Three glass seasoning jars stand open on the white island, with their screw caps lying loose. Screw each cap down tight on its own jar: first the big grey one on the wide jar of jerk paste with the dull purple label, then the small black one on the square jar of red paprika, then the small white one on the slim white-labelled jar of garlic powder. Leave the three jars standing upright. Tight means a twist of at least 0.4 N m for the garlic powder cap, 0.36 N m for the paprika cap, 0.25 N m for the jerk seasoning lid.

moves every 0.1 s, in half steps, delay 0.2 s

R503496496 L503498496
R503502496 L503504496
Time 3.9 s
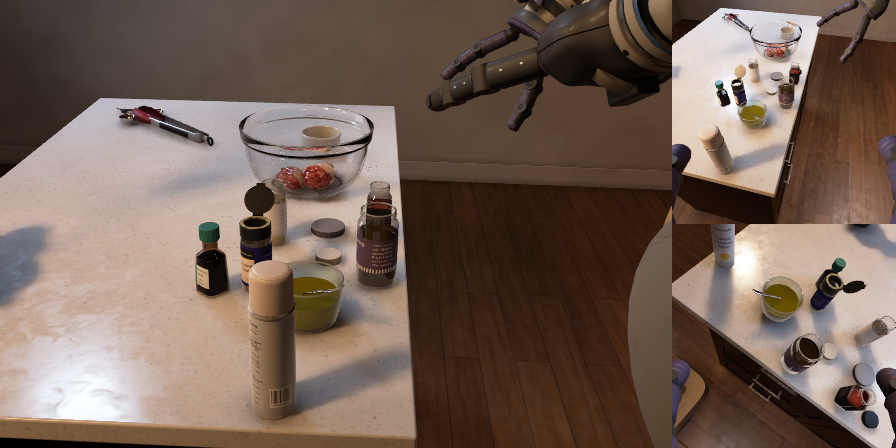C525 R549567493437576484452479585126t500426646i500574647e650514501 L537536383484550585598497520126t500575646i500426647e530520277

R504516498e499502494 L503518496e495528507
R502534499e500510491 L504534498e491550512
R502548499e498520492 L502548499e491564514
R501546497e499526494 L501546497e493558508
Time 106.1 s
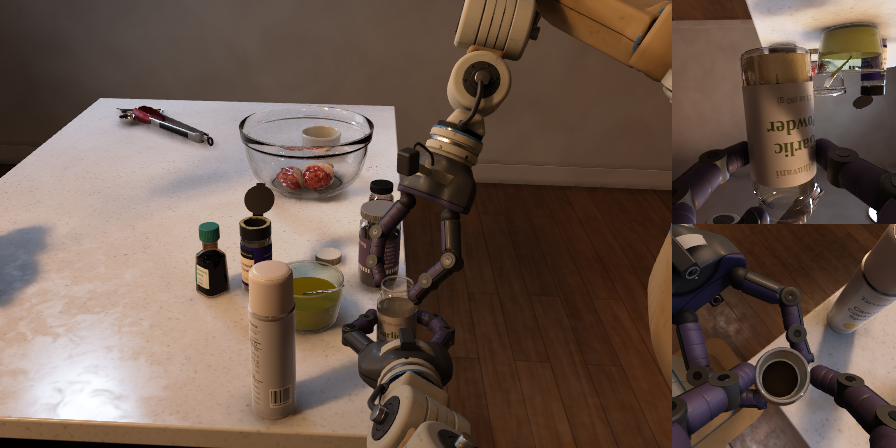C525 R518603428464586463428500570036t500473645i500525646e562528503 L518614426500515599400500500037t500526645i500472646e548604309

Rt500498500i500504500
Ri500501500
Rt500501500
hold
R504494498
R504474503
R499454514502504499500
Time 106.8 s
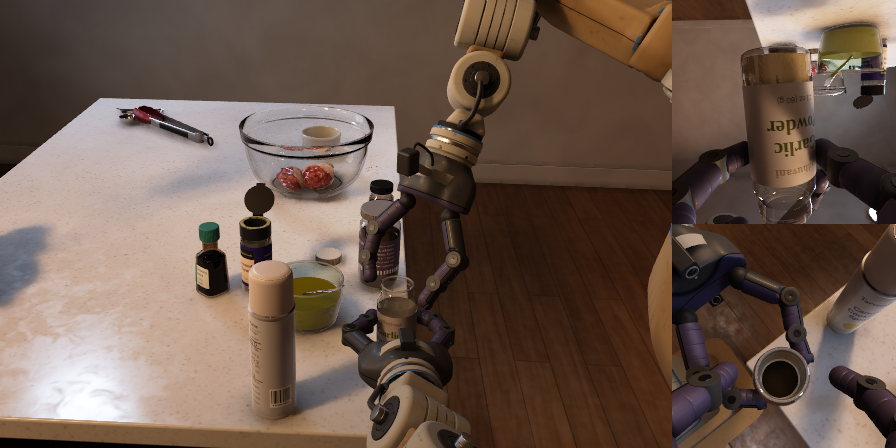C525 R518603428464586463428500570063t500460646i500539647e562528503 L518614426500515599400500500037t500526645i500472646e548604309

R484456550509516495500e525468505
R467472586516530491500
R456502612518540490500
R452530621516546491500
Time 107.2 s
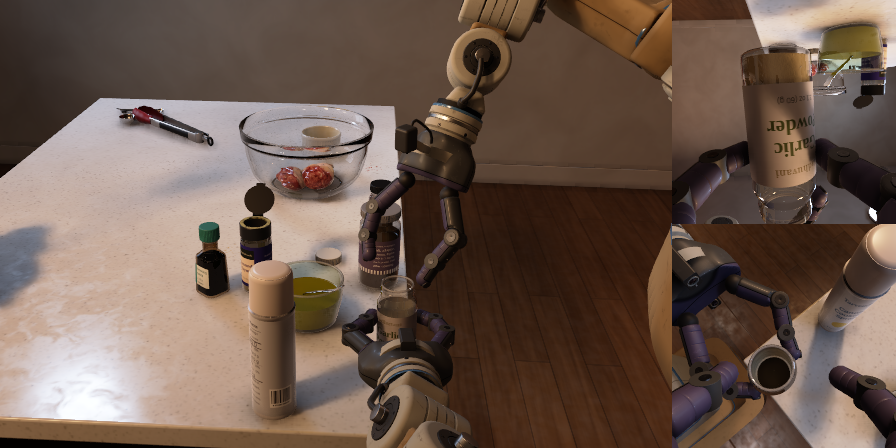C525 R517597433464587466431500573063t500460646i500539647e566524504 L518614426500515599400500500037t500526645i500472646e548604309

R452546621512546496500
R453548623508546498500
R456548624503546501500e512534518
R458550629500546500500e514532517 L503498496501500502500
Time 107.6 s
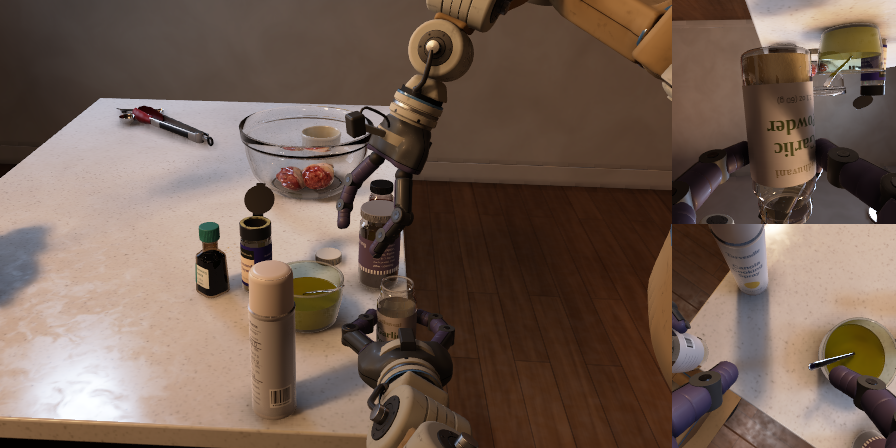C525 R507601457462591485456496590063t500460646i500540647e569526506 L518614426500515599400500500037t500526645i500472646e548604309

R466548630497546495500e506528511
R476550631495544487500e491522500 L503498496499500503500
R487548636495544473500
R499548632494542464500 L502496499501500502500
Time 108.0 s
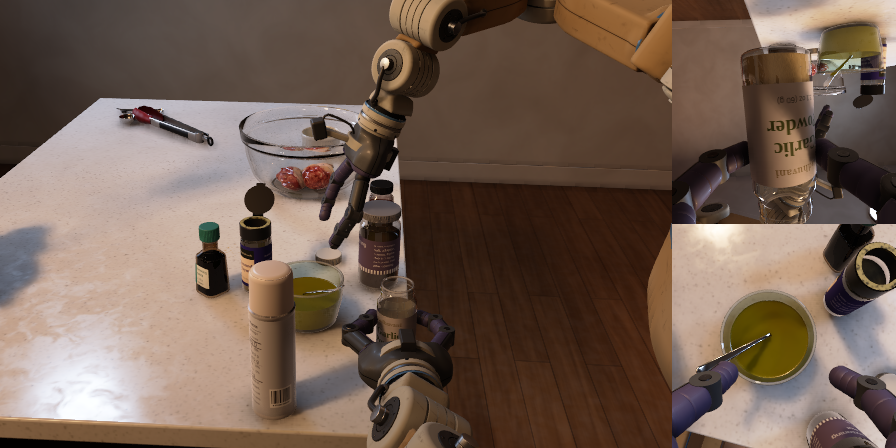C525 R499611480461592496482496598063t500460646i500540647e572533510 L518614426500514599400500500037t500526645i500472646e548604309

R507554614498538462500 L502496499501500502500
R511566596499532464500
R509562563501522477500 L503496496501500502500
R504552528501510490500 L503496496501500502500
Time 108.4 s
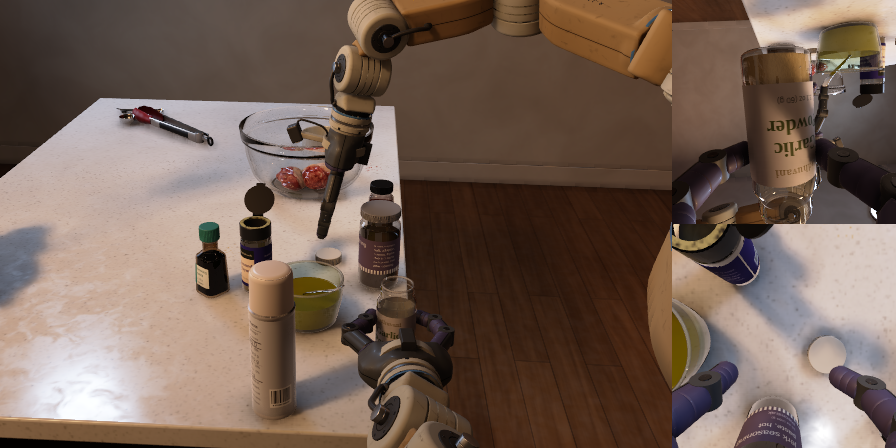C525 R497623510483598500515502599063t500460646i500540647e562536504 L518614426499515599400498500037t500526645i500472646e548604309

R505534504 L505496497
R505516497
R505500497503500501500
hold
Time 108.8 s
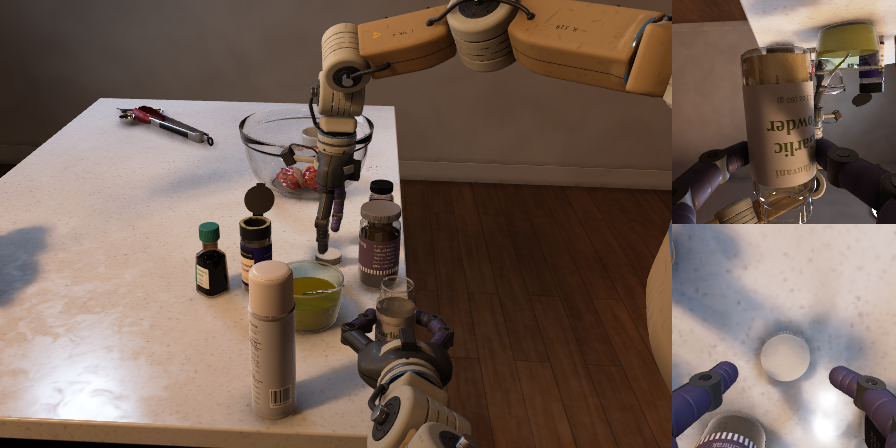C525 R498634519494600501524501597063t500460646i500540647e551545495 L518614426499515599400497500037t500526645i500472646e549604309

R503496496
R503502496
R503508496
R502518499
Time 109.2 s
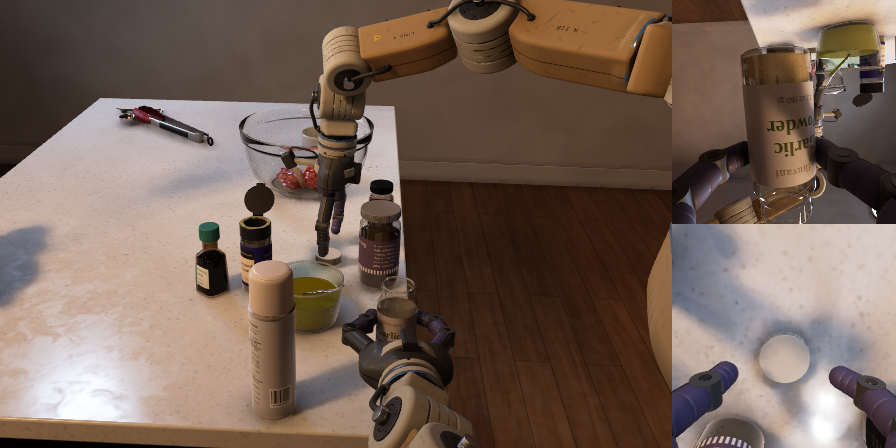C525 R498635519494600502524500597063t500460646i500540647e551545496 L518614426499514599400497500037t500526645i500472646e549604309

R502526499501500502500
R501526497
R503518496
R504506495
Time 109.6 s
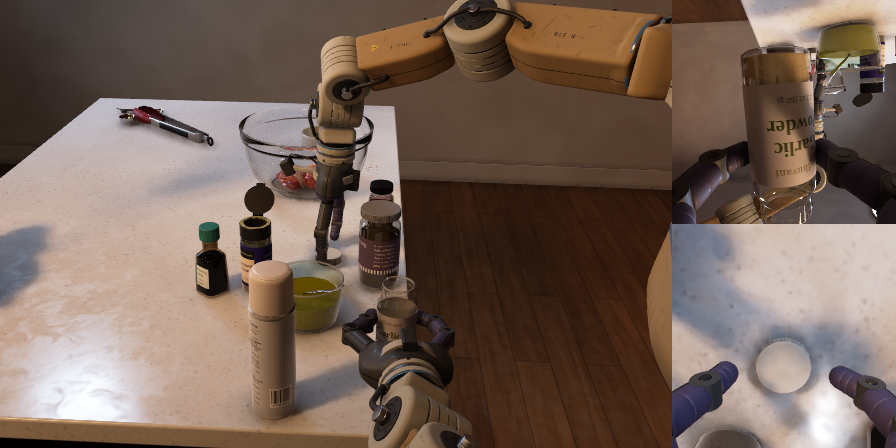C525 R498639519494600502524500597063t500460646i500540647e550548494 L518614426499515599400497500037t500526645i500472646e549604309

hold
R505496497
hold
hold
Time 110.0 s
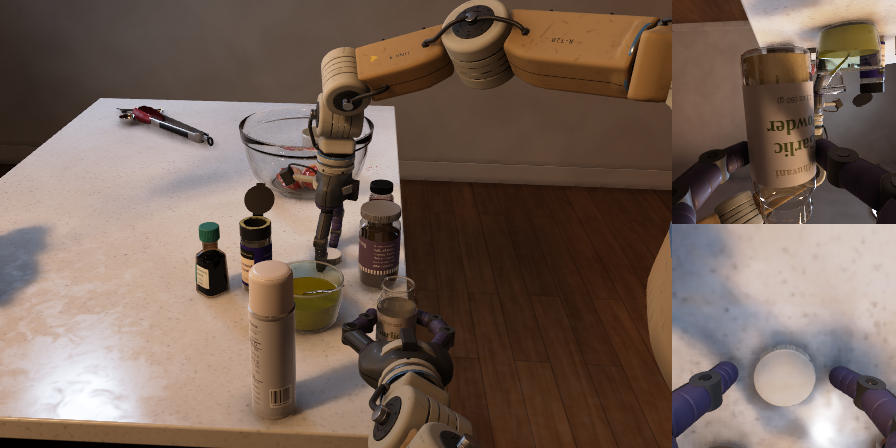C525 R498642519493600502524500597063t500460646i500540647e550550494 L518614426499514599400497500037t500526645i500472646e549604309

hold
hold
R506494494
hold
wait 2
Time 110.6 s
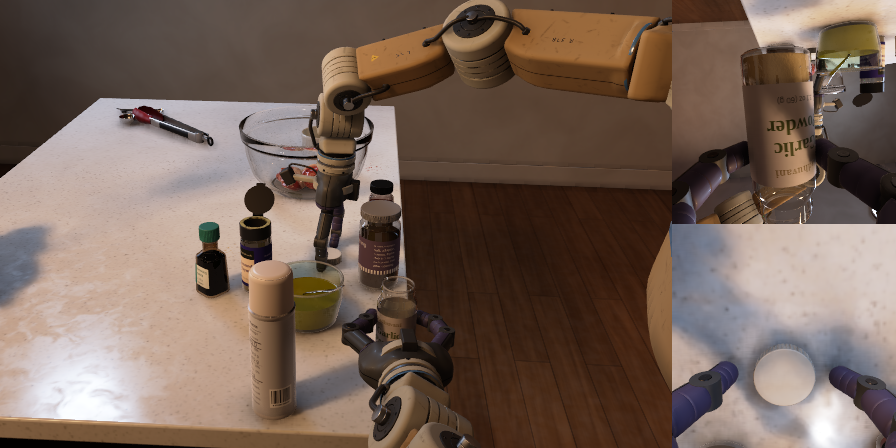C525 R498641519493600502524500597063t500460646i500540647e550550494 L518614426499514599400497500037t500526645i500472646e549604309

Rt500505500i500495500
R504498498
Rt500505500i500495500
Rt500505500i500495500
Rt500505500i500495500
Rt500505500i500495500
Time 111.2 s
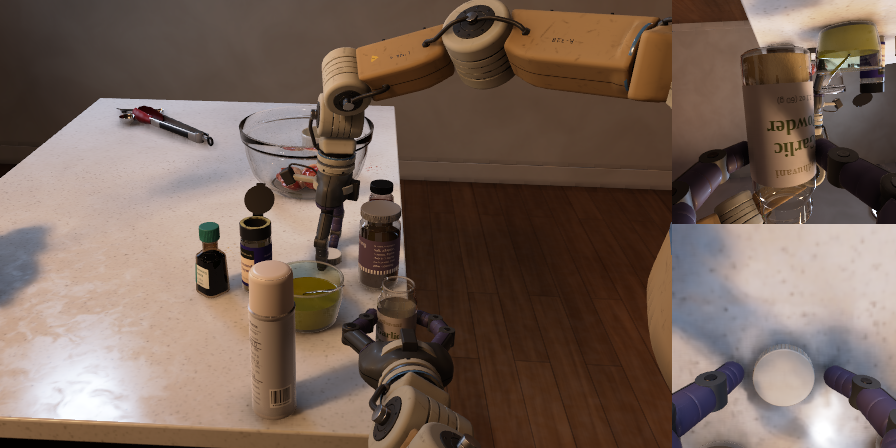C525 R498642520493600502524499597055t500464646i500535647e550550494 L518614426499515599400497500037t500526645i500472646e549604309

Rt500505500i500495500
Rt500505500i500495500
Rt500505500i500495500
Rt500501500i500499500
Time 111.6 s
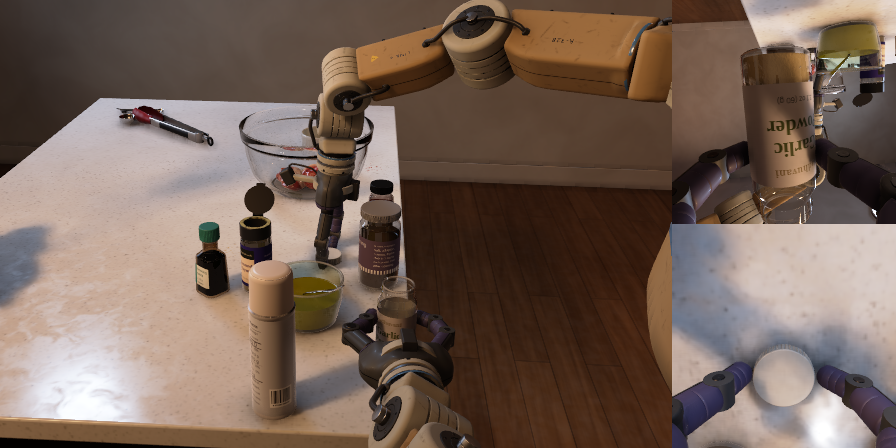C525 R498642520493600502524499597043t500470646i500530647e550550494 L518614426499514599400497500037t500526645i500472646e549604309

Rt500512496i500480494
Rt500525490i500463484
Rt500533484i500453474
R505490497
R504470495t500533485i500453474
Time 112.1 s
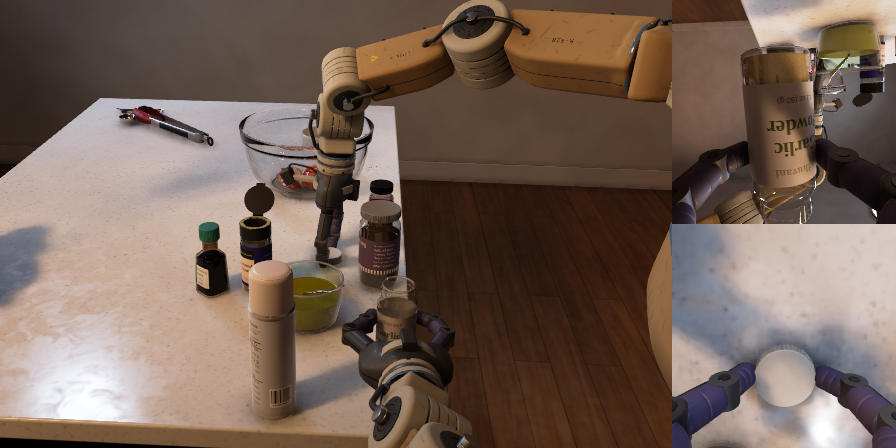C525 R498642520493600502524499597037t500474645i500527646e550550494 L518614426499515599400497500037t500526645i500472646e549604309

R506446490501498502500t500532485
R505416468501490511500
R504394441503478523500
R505400413507466535500e594460569
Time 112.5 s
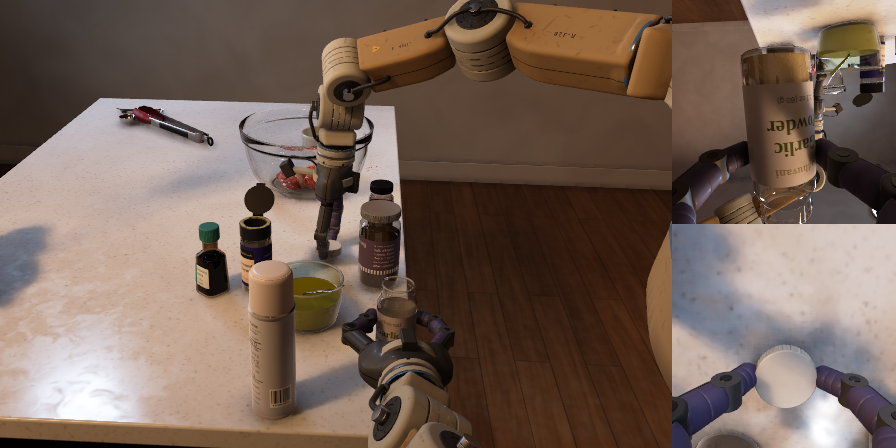C525 R498637519493600502524499597035t500475645i500527646e551546496 L518614426499514599400497500037t500526645i500472646e549604309

R506416390511456542500e590484558
R517426380512450535500e568490538
R530428375512448523500e538480516
R545426378511446508500
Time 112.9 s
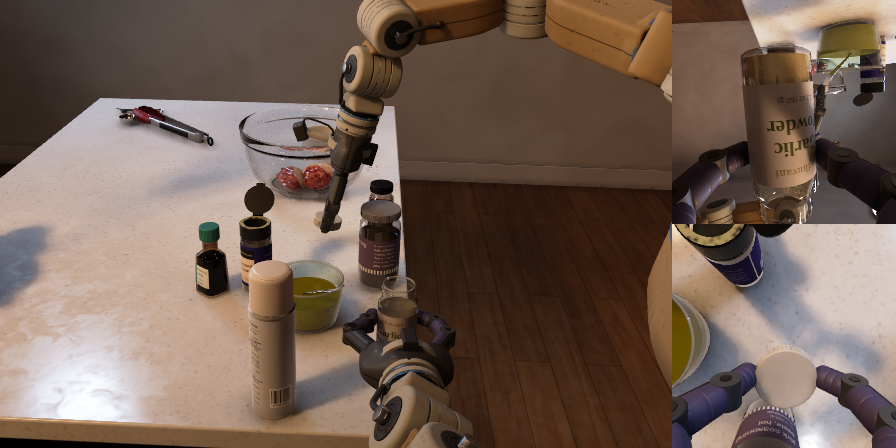C525 R498618504471595504503497600035t500475645i500527646e570537510 L518614426499514599400497500037t500526645i500472646e549604309

R556428381512446496500
R563428384511446483500e474438469
R565426385511446474500e465410448
R566428387510446463500e459390424
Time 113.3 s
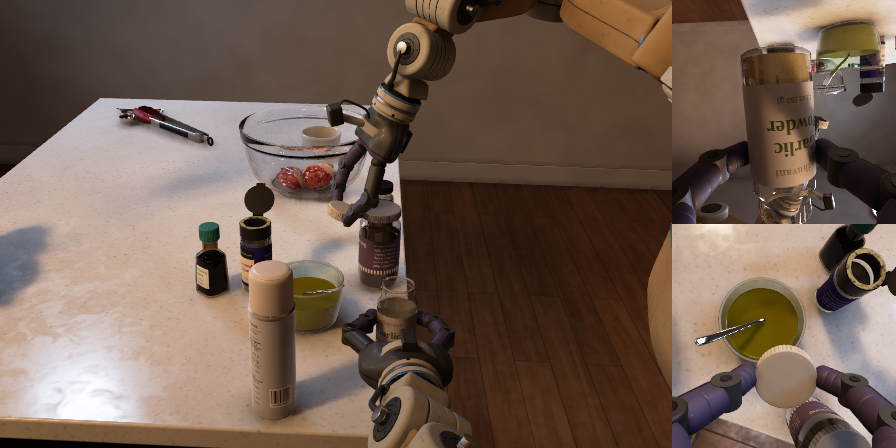C525 R505603480461592499468487594035t500475645i500527646e575531511 L518614426499514599400497500037t500526645i500472646e548604309

R564432383509446454500e456386401
R550446378506448460500e449410393
R533464368504454473500e447442397
R519482388500466487500
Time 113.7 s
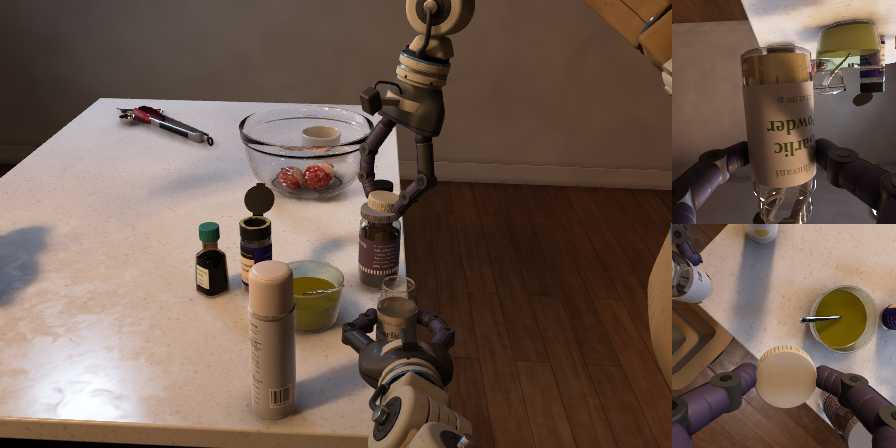C525 R518590457482598495433491574035t500475645i500527646e568511497 L518614426499514599400497500037t500526645i500472646e548604309

R511494419498478492500
R504498457498490496500
R504498482499496498500
hold
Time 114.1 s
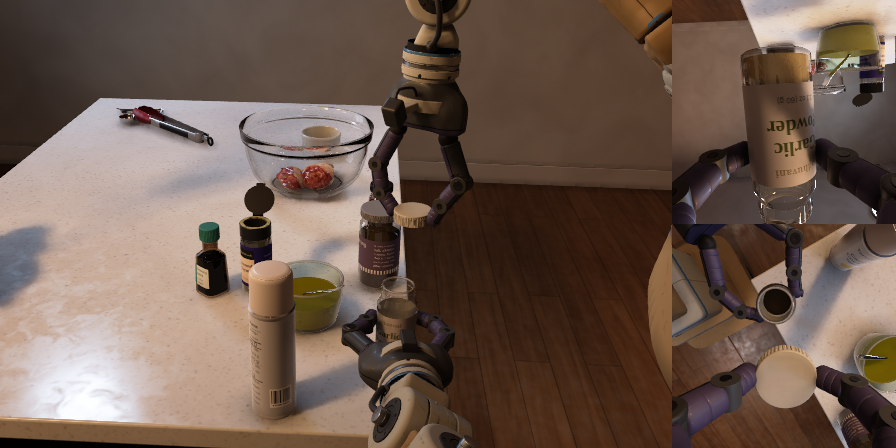C525 R522585436495600495416499555035t500475645i500527646e560502481 L518614426499514599400497500037t500526645i500472646e548604309

Lt500467485i500548473
hold
hold
R502498499
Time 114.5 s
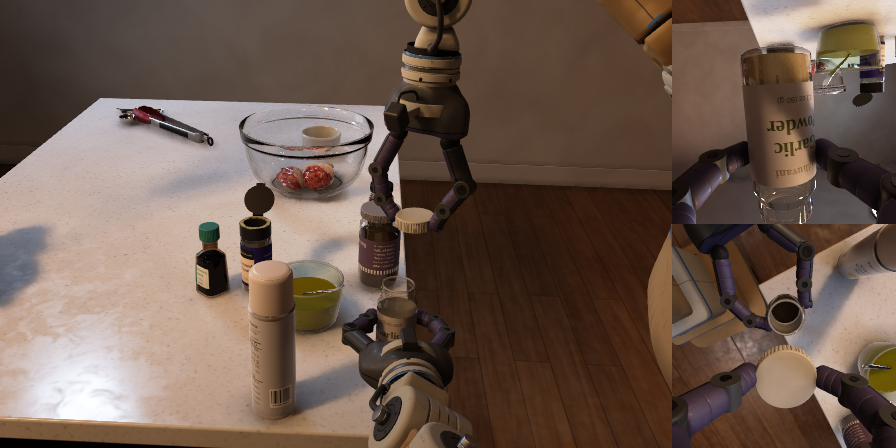C525 R522585434496600494415500553035t500475645i500527646e559502480 L518614426499514599400497500037t500526645i500472646e548604309

R500500500
hold
hold
hold
R501510493493500504500
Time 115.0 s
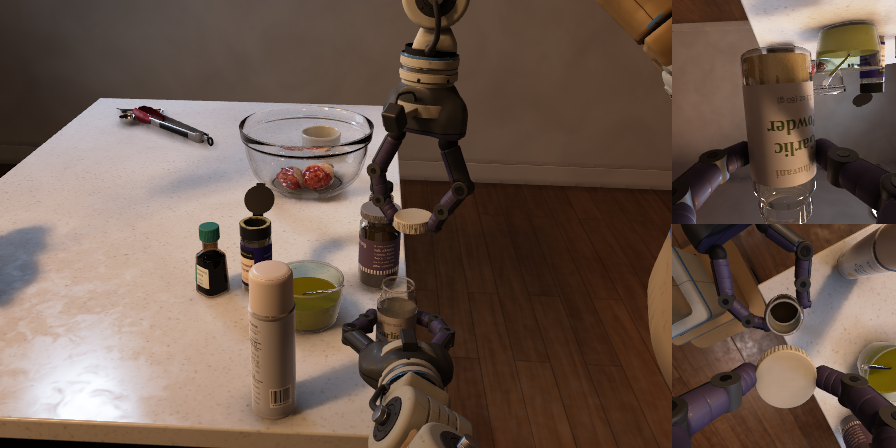C525 R522585434496600494415500553035t500475645i500527646e559503480 L518614426499515599400497500037t500526645i500472646e548604309

R498526488487500509500
R496538484480500513500
R495542482478500514500
R496536484480500513500
R497528486485500510500
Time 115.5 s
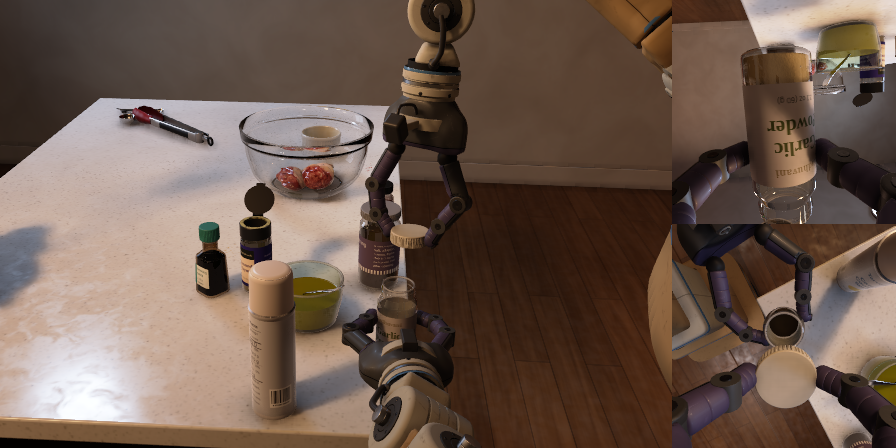C525 R521590432491599486415500553035t500475645i500527646e558507485 L518614426499514599400497500037t500526645i500472646e548604309

R498520488491500505500
R499516489496500502500
R497510490
R497504490
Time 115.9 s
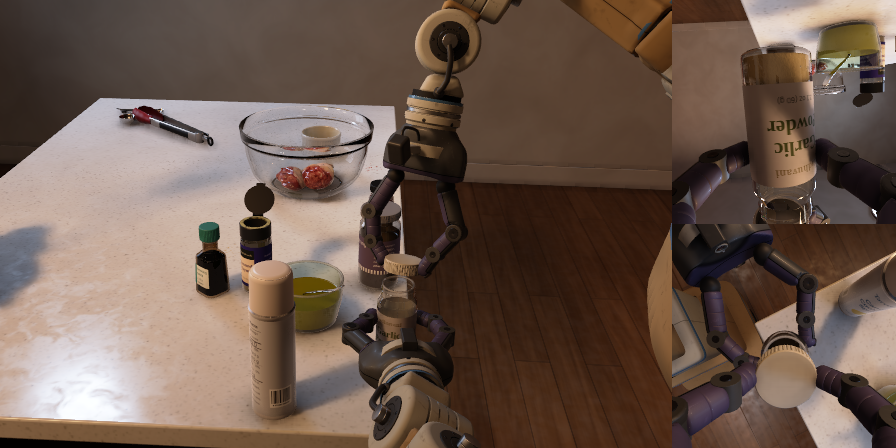C525 R520597429485596476415500553035t500475645i500527646e558514491 L518614426499515599400497500037t500526645i500472646e548604309

R497500490
R498498488504500498500
R499498489512500493500
R500500491523500488500
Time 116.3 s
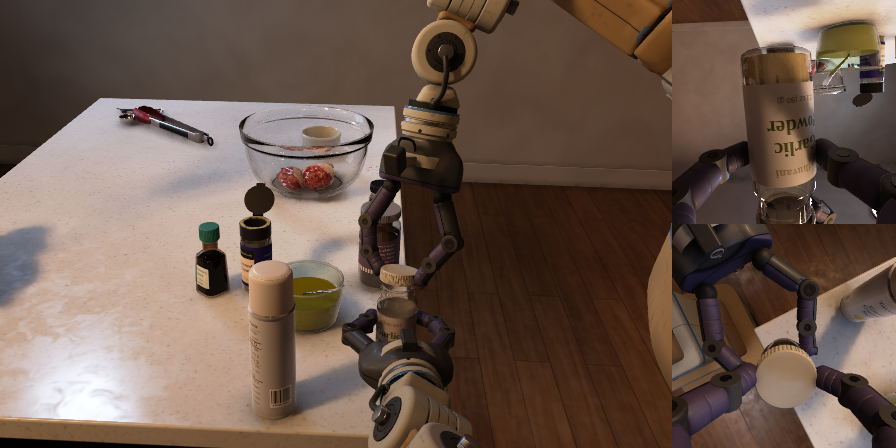C525 R518599428484596475416500553035t500475645i500527646e556515490 L518614426499515599400497500037t500526645i500472646e548604309

R501500493525500484500
R501502493524500485500
R501500497516500491500
hold
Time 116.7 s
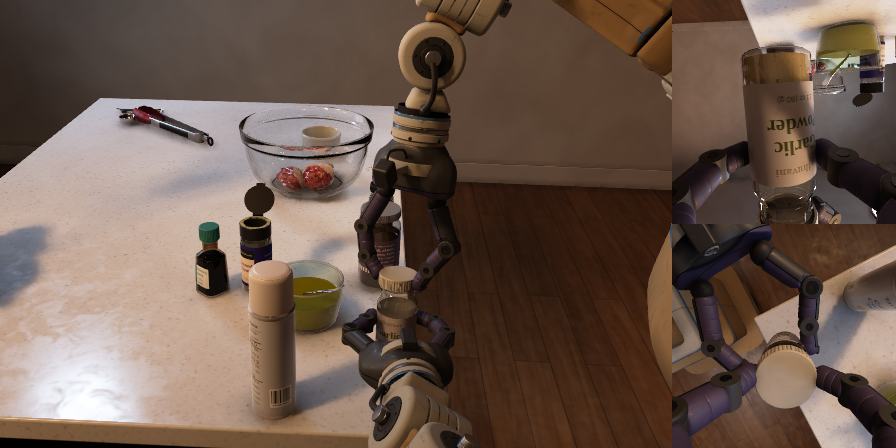C525 R518600427492599488415500553035t500475645i500527646e551512479 L518614426499514599400497500037t500526645i500472646e548604309

hold
hold
hold
hold
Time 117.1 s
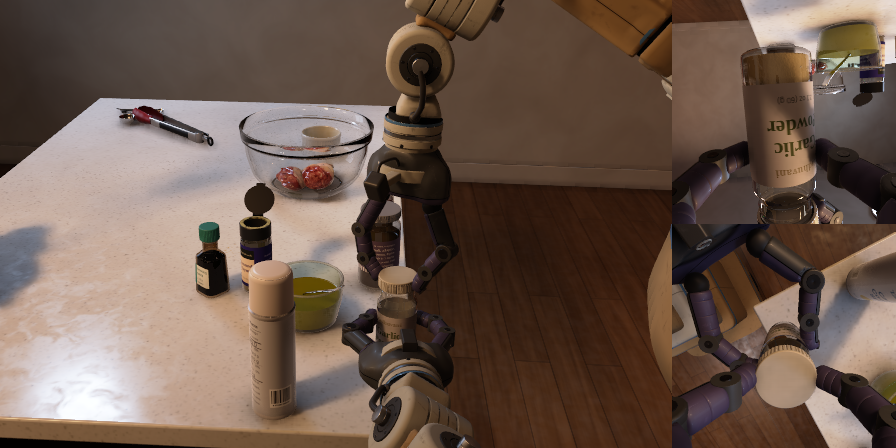C525 R518600427496600494415500553035t500475645i500527646e549510474 L518614426499514599400497500037t500526645i500472646e548604309

hold
R504502498
R504504498502500499500
R503500496506500494500
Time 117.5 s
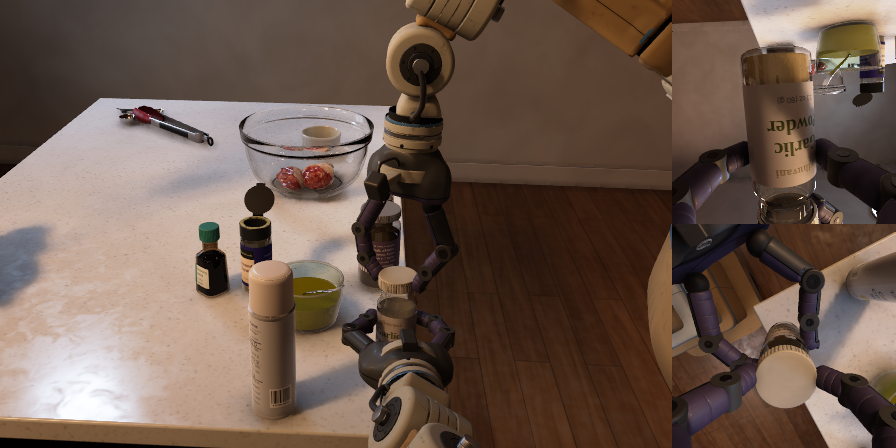C525 R518600427496600494415500553035t500475645i500527646e549510474 L518614426499514599400497500037t500526645i500472646e548604309

R500496496510500493500
R500496496509500495500
hold
hold
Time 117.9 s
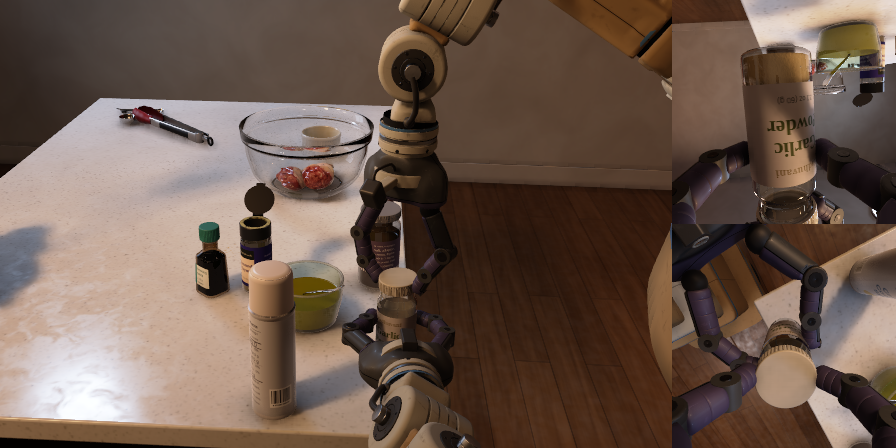C525 R518601426500600499415500553035t500475645i500527646e547510470 L518614426499514599400497500037t500526645i500472646e548604309

hold
R504498500
R504500498
R502500499500514500500
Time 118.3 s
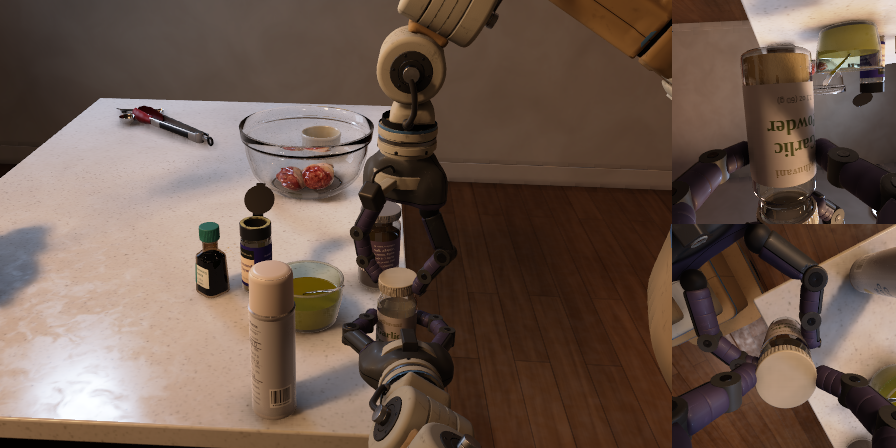C525 R518601426500600500415500553035t500475645i500527646e547510469 L518614426499514599400497500037t500526645i500472646e548604309

R502500499500540500500
R502500499500570500500
R502500499500596500500
R502498499500610500500
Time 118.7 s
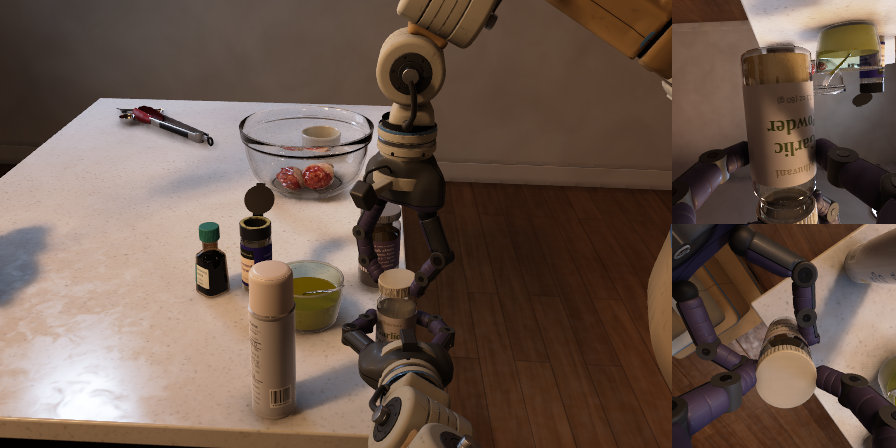C525 R518601427500600500427500568035t500475645i500527646e546511469 L518614426499514599400497500037t500526645i500472646e548604309

R501498497500614500500
R502498499500616500500
R502498499500616500500
R504498498500616500500
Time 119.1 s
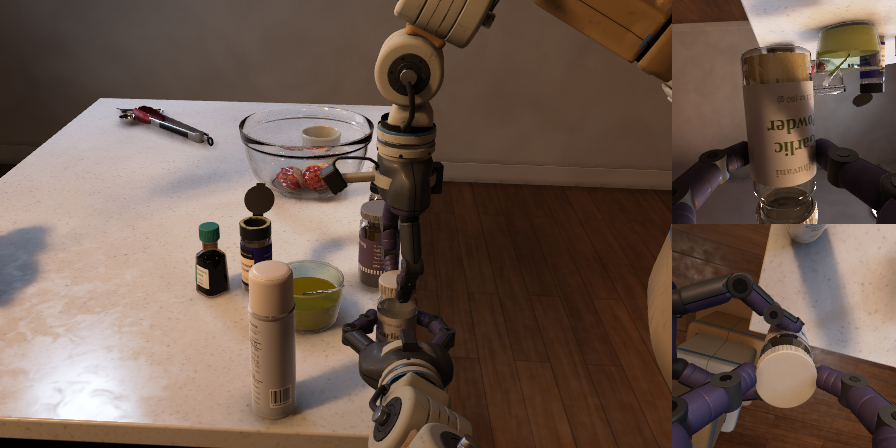C525 R518601427500600500493500600035t500475645i500527646e545514470 L518614426499515599400497500037t500526645i500472646e548604309

R504500498500614500500
R503500501500616500500
R502498499500616500500t500531486i500452473
R504498498500618500500
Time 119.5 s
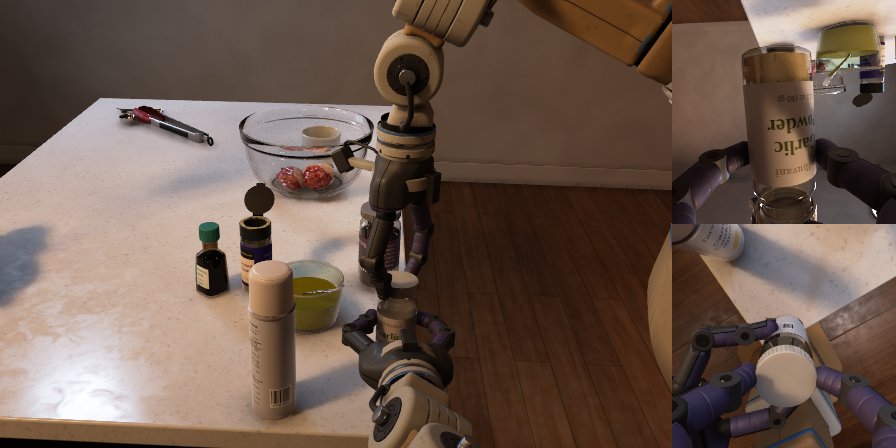C525 R518601427500600500568500573035t500475645i500527646e544517472 L518614426499515599400497500037t500526645i500472646e548604309

R504500498500616500500
R504500500500614500500
R502498499500616500500
R503498501500618500500
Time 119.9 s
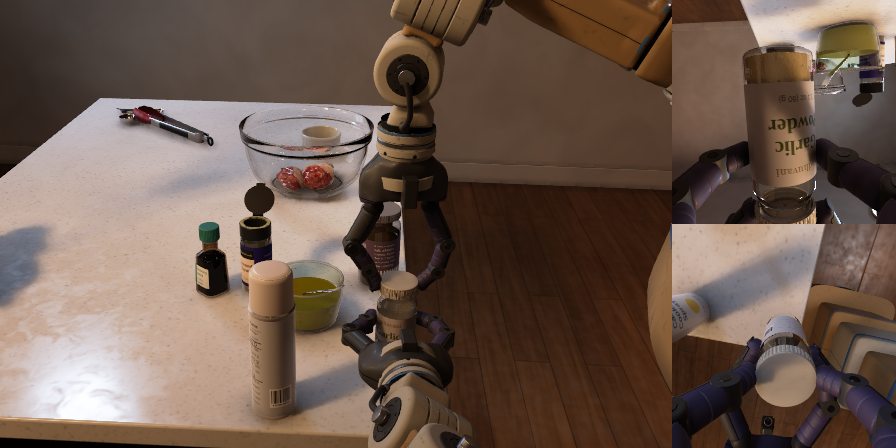C525 R518602427500600500600500501035t500475645i500527646e542521472 L518614426499514599400497500037t500526645i500473646e548604309

R504498498500616500500
R504500498501616502500
R504500498503614501500
R504498498500604500500
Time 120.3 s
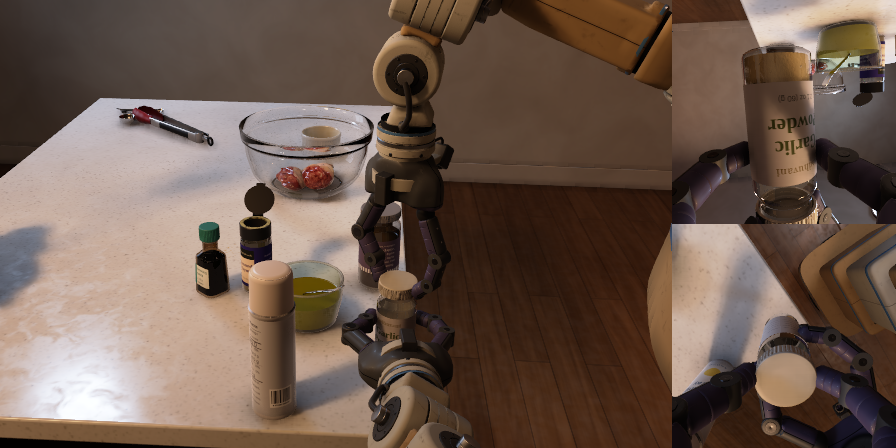C525 R518602427500600500568500427035t500475645i500527646e542524473 L518614426499514599400497500037t500526645i500473646e548604309

R504498498500590500500
R504500498500568500500
R504500498500552500500
R504498498500538500500
